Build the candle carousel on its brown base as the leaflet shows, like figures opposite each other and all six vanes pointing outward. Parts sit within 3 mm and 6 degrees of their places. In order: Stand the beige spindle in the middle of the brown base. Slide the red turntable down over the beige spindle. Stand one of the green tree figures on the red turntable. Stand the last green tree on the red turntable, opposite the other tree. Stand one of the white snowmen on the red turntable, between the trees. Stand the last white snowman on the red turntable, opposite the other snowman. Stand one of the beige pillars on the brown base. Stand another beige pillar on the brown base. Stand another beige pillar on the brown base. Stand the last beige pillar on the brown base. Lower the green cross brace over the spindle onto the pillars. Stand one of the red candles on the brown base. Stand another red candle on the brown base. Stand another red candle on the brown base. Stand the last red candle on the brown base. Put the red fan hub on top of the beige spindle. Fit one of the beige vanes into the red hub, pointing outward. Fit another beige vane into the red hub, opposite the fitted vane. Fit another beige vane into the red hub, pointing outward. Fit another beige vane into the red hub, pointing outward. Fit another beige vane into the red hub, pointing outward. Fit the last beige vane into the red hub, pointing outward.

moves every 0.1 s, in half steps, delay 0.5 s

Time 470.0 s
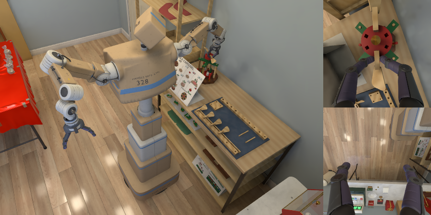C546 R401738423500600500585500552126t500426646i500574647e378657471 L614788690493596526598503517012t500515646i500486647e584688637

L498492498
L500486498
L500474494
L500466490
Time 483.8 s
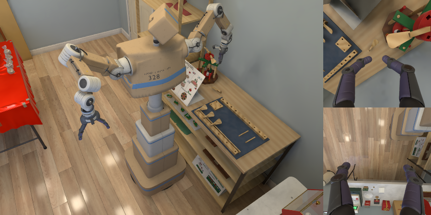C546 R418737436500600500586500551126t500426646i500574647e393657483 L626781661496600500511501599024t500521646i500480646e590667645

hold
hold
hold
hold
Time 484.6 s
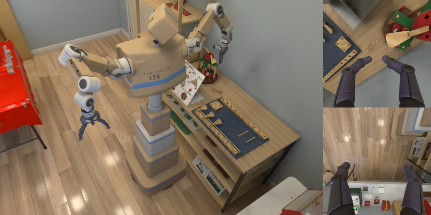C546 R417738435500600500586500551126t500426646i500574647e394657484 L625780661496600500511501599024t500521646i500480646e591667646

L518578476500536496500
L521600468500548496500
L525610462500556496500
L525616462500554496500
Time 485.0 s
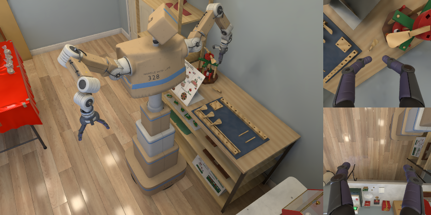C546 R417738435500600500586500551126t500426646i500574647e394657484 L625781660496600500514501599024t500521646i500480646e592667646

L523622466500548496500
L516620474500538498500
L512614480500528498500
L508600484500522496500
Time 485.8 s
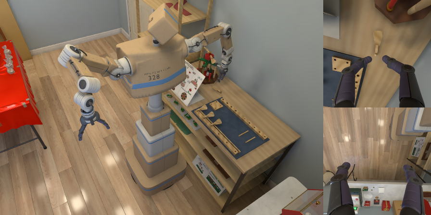C546 R417738435500600500586500551126t500426646i500574647e394657484 L634824648498600500567501574024t500521646i500480646e613698639

L498504500
hold
hold
hold
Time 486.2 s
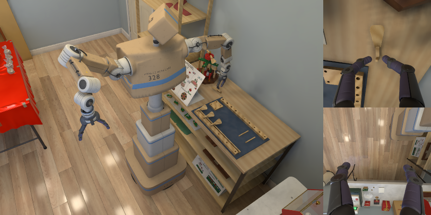C546 R417738435500600500586500551126t500426646i500574647e394657484 L635838646500600500574501568024t500521646i500480646e618716630

hold
hold
L498502502t500498499i500503499
L498508504t500494498i500508498
L498518504500502500500t500498500i500502500
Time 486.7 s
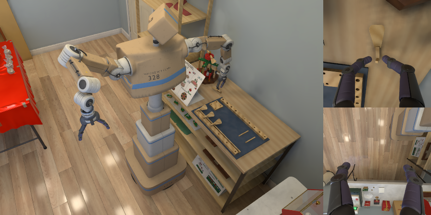C546 R417738435500600500586500551126t500426646i500574647e394657484 L635840645500600500574500567024t500521646i500480646e618718629

L498526504t500495499i500506498
L498530504t500503501i500497501e490536496
L498530504
L498524504i500496502
L498518500
L498510500
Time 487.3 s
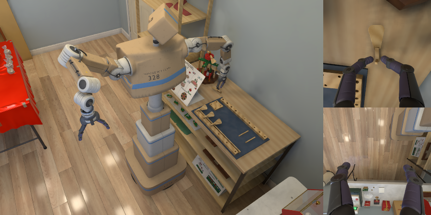C546 R417738435500600500586500551126t500426646i500574647e394657484 L635842646500600500574500567016t500517645i500484645e618720628

L498504500
L500502500
hold
hold
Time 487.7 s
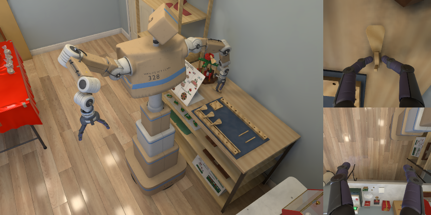C546 R417738435500600500586500551126t500426646i500574647e394657484 L635848646500600500575500567020t500519646i500482646e616728627

hold
hold
Lt500496500i500505500
hold
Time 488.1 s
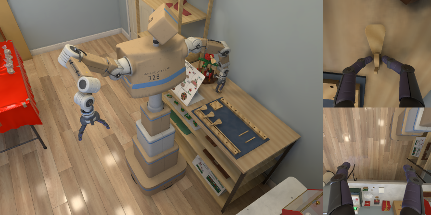C546 R417738435500600500586500551126t500426646i500574647e394657484 L635850646500600500575500567022t500519646i500481647e615730626

Lt500496500i500505500
Lt500496500i500505500
Lt500496500i500505500
Lt500496500i500506500
Lt500498499i500505498
Lt500492497i500513494
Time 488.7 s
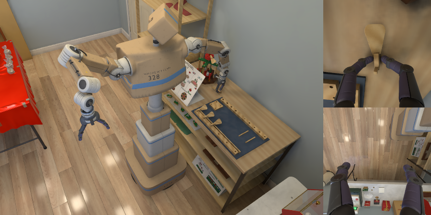C546 R417738435500600500586500551126t500426646i500574647e394657484 L636850646500600500575500567016t500517646i500484647e615730626

Lt500487494i500521489
Lt500485493i500521489
Lt500484493i500521490
hold
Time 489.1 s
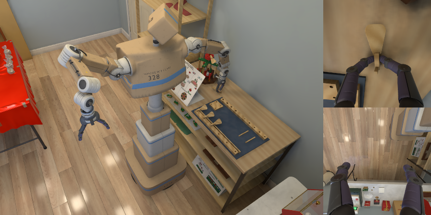C546 R417738435500600500586500551126t500426646i500574647e394657484 L636850646500600500574500567009t500513646i500488648e615730626

hold
L498492500
L498486500
L498470500
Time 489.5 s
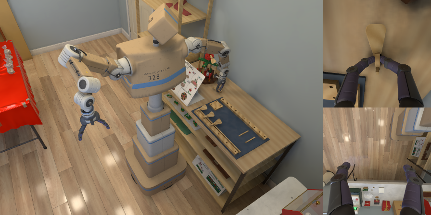C546 R417738435500600500586500551126t500426646i500574647e394657484 L636850646500600500574500567006t500513646i500490646e615730626

L498458496
L502452480
L503456458500502502500
L505468432500504502500
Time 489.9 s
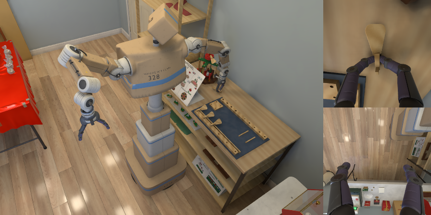C546 R417738435500600500586500551126t500426646i500574647e394657484 L636849646500600500574500567006t500512646i500490646e615730626

L506480410498506502500
L508488392498506502500
L510488386500506502500
L510490382500508502500
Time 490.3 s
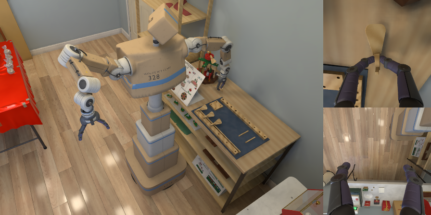C546 R417738435500600500586500551126t500426646i500574647e394657484 L636842644500600500575500567006t500512646i500490646e617721628

L512492382498508502500
L510494378498508502500
L510496380500506502500
L510502380500506500500
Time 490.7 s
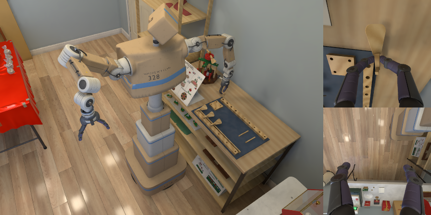C546 R417738435500600500586500551126t500426646i500574647e394657484 L638838624499600499577501564006t500512646i500490646e619714628

L512506380498506500500
L512510380498508500500e510534410
L510512382
L510516384500506500500
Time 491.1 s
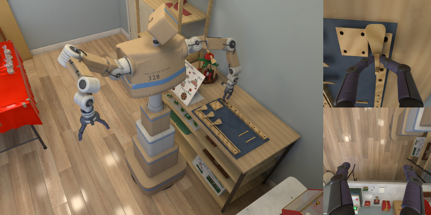C546 R417738435500600500586500551126t500426646i500574647e394657484 L640837600498600498580502559006t500512646i500490646e621717621

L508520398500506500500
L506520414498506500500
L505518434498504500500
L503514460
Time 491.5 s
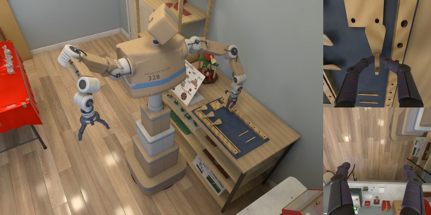C546 R417738435500600500586500551126t500426646i500574647e394657484 L643839575497600498583504555006t500512646i500490646e624724607

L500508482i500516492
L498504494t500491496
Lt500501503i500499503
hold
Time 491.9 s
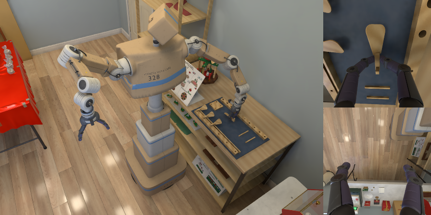C546 R417738435500600500586500551126t500426646i500574647e394657484 L645843555496600497585505552006t500512646i500489646e622732587

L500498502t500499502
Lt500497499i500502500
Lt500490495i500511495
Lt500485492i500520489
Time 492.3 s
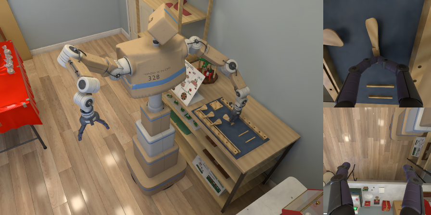C546 R416738435500600500586500551126t500426646i500574647e393657485 L645845550496600497585505552000t500507644i500496644e619735579

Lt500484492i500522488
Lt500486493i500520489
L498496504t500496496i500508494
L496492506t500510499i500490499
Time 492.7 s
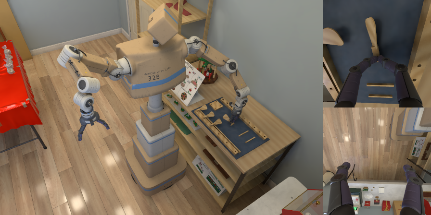C546 R417738435500600500586500551126t500426646i500574647e394657484 L645845550496600497585505552000t500508646i500495646e619735579

L494488508496498496500t500517500i500480501
L492484512488496492500t500516501
L486484518478494484500
L482488522468490477500t500503501i500495501
L475492528457488467500
L473494529451486463500t500499500
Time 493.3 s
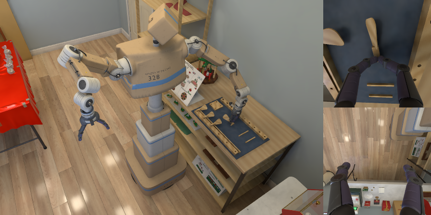C546 R417738435500600500586500551126t500426646i500574647e394657484 L645844550497600497585505552002t500511644i500493644e619735580

L473496531453486465500t500499500
L476498526461488471500t500499500i500501500
L484498518474492478500
L490498512484496486500
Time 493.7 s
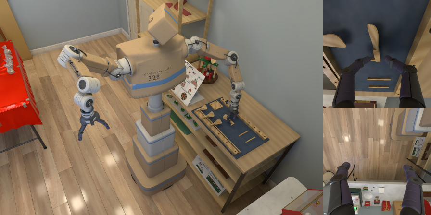C546 R417738435500600500586500551126t500426646i500574647e393657485 L643842553510598481583502556031t500525646i500477647e623730597

L494498506490498492500
L498498504494500494500
hold
L498498502
